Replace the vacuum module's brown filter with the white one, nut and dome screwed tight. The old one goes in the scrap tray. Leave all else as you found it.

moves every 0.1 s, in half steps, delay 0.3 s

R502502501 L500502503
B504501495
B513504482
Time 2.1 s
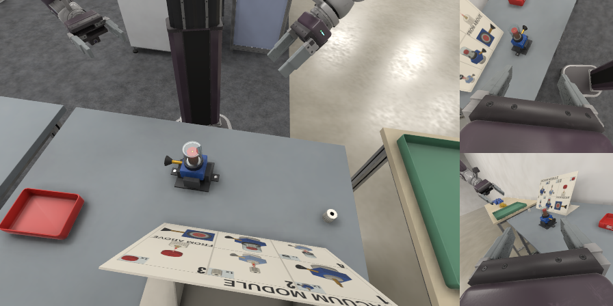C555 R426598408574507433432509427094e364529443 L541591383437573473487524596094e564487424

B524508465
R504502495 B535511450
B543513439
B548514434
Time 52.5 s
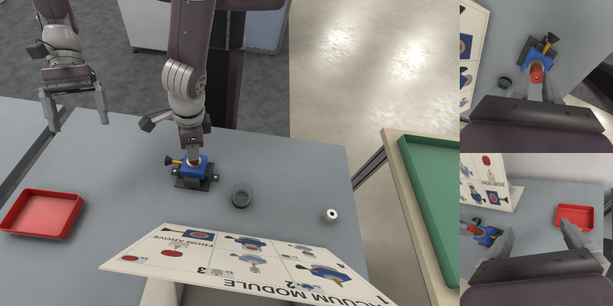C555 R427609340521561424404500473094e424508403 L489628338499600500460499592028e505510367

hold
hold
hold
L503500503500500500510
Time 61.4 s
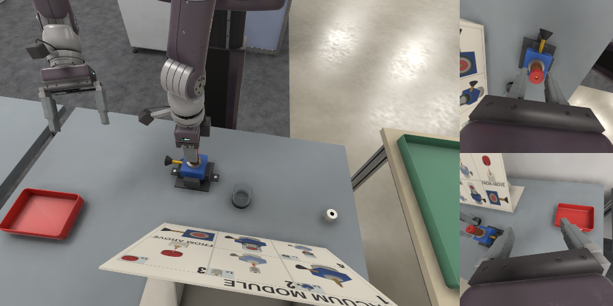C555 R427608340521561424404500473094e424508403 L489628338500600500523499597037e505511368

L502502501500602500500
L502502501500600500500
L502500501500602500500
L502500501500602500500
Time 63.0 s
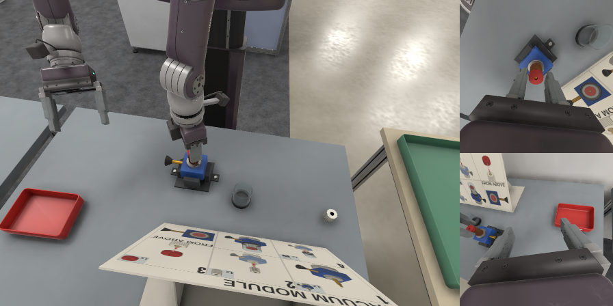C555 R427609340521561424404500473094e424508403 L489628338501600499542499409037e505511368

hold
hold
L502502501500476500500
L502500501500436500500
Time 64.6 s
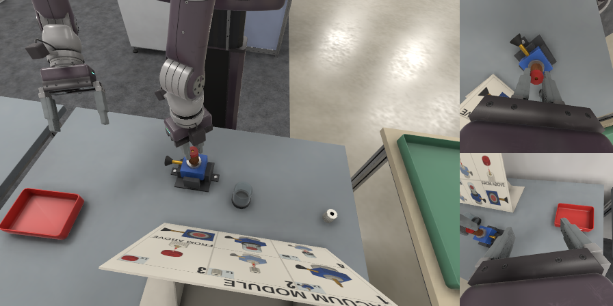C555 R427609340521561424404500473094e424508403 L489628338500600501569499572026e505511368

L503500503498396499500
L502498501500396500500
L502498501500410500500
L503498503500440500500
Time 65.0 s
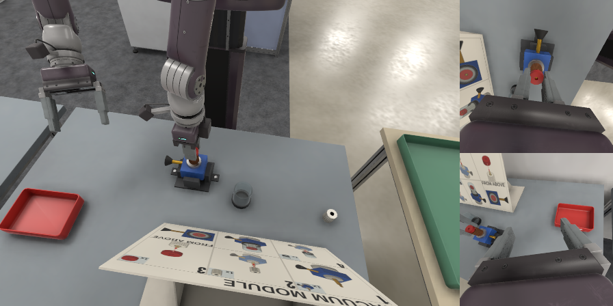C555 R427609340521561424404500473094e424508403 L489628338500600500499500600026e505510368

L503498503500468500500
hold
hold
L502500501500500500500
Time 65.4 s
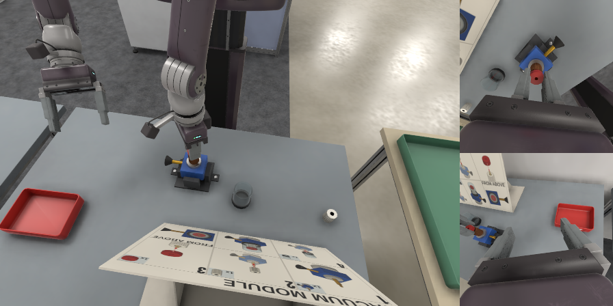C555 R427609340521561424404500473094e424508403 L489627338499600500453499588026e506510368

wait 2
R522506502500496500500 L503488503
R546510504500492500493 L504472501
R573516506500486500500 L518450497500496500500
R593522507500480500495 L536438494500492500500
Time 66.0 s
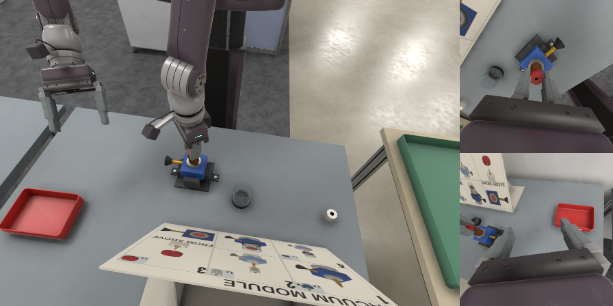C555 R428609340522561424404500472094e425509403 L489626338499600501452499587026e506509368

R603524508500478500500 L567452486501482498500
R603526508500476500495 L593474479501474498500
R597526508500476500500 L606490476500470500500
R592526509498476499495 L610496477500468500500
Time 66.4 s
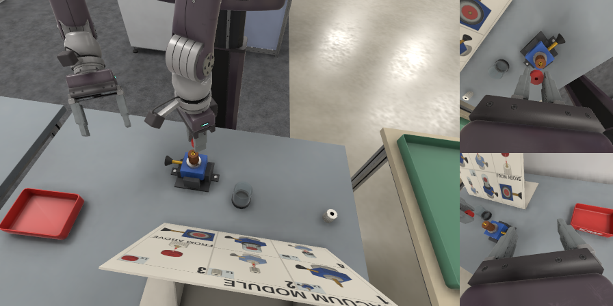C555 R446613341531561427408500461082e433512400 L496615336499600500446499584026e512499369

R584524508498476499500 L610496477501468498500
R577522507498476499495 L609496476500470497500
R570522509500474500500 L603496477500472497500
R563520509500476500496 L595498480500474497500
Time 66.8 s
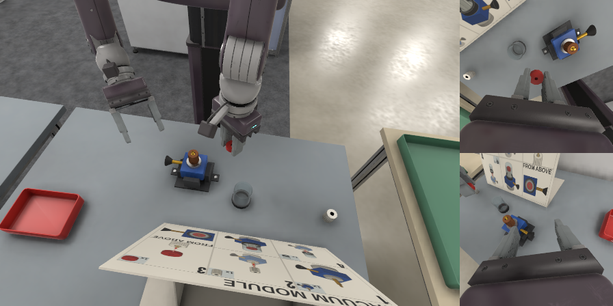C555 R465618342543561434416500445072e442517397 L519613331498600501428498570026e527496366

R549518507500480500500 L581498481500476497500
R537516505498482499500 L567498486500480500500
R525512505500486497500 L549498491500486500500
R515506504501490498500 L534500494498490499500
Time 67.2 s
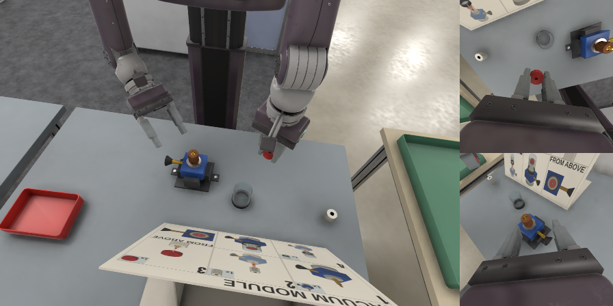C555 R479622344553562442426499432063e447521394 L539612326499600500416499555026e539497364

R507504504 L517500499
hold
hold
hold
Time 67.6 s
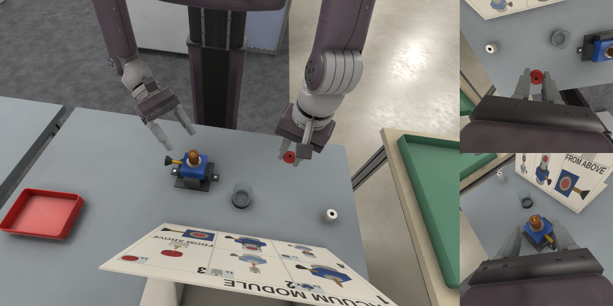C555 R483624344558561446432500427063e448523393 L547611325499600500412499548026e545497363

hold
hold
hold
R497500503 L496502502
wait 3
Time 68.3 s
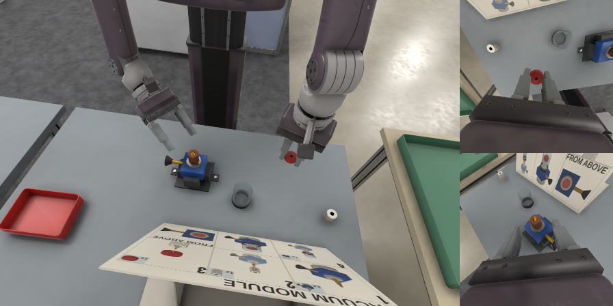C555 R482624344558561446432500427063e448523393 L547611325499600500412499548026e544497363

R513516490500500500493
R528532479500500500486
R533538473
R530536473499500502497
R524528481
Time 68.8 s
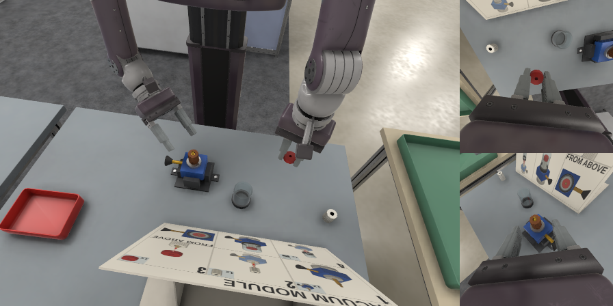C555 R484626343558561446432500427049e450526392 L546611325499600500412499548026e544497363

R515520489
R507510495
hold
hold
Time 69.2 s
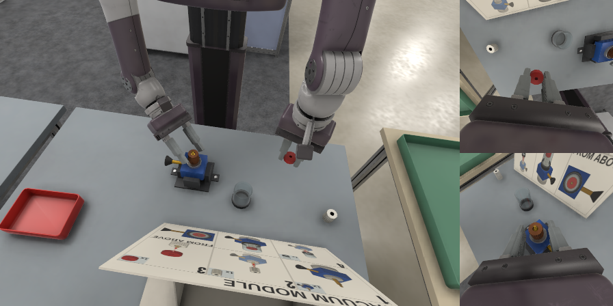C555 R491633338558561446432500427046e454533390 L547612324499600500412499548026e544497363

hold
R499502502500500500475
hold
hold
hold
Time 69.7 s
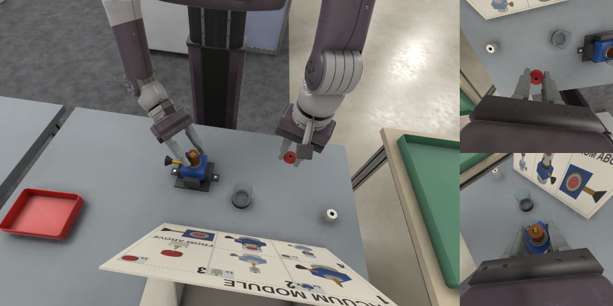C555 R491633337557561446432499427046e454533389 L547612325499600500412499548026e544497363

hold
R500502503498500499493
R500502503498500499504
hold
hold
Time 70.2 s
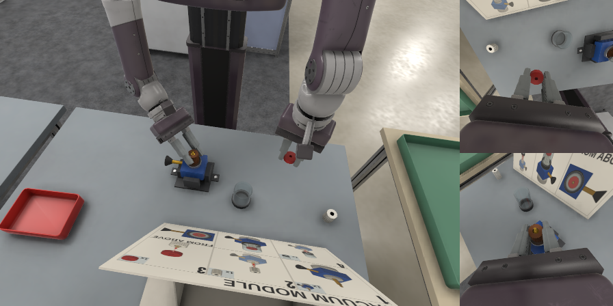C555 R491633337557561446432499427027e454533390 L547612325499600500412499548026e544497363

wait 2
R499484502
R499466502
R499446502
R496434499501502498500
R469442487501508498500
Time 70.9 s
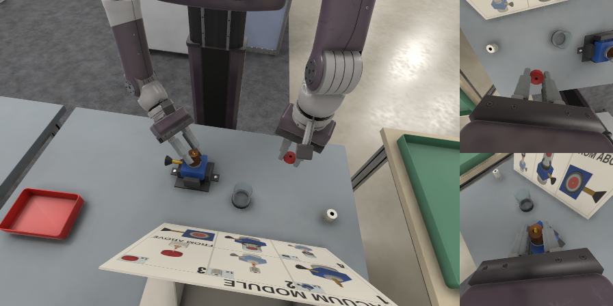C555 R491631337558561445432499427027e454530390 L547612325499600500412499548026e544497363

R438460474500514500500
R412488465500520500500
R398510459500526500500
R394522458500528500500
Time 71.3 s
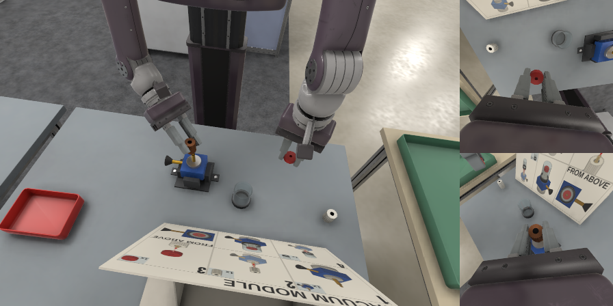C555 R485618335555561443428500431027e450519392 L547611325499600500412499548026e544497363

R393522460499528502500
R393520460499526502500
R393522460499528502500
R393522460499528502500
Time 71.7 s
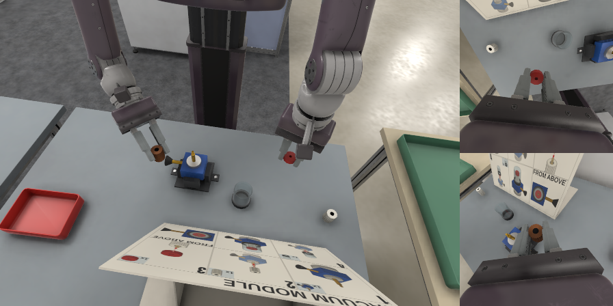C555 R466621327545561435418501443027e440522389 L546612325499600500412499548026e544497363

R391522459499528502500
R391520459500528500500
R392522461502528501500
R393520463500528503500
